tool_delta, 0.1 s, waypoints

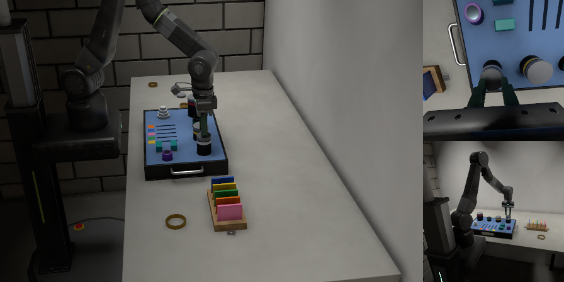R -34 762 1454, 0 100 0, -12 0 99, 27. Base. Camera 903, 0 49 87, 100 1 0

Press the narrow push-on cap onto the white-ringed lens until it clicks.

R503532464500500500534 B500500500
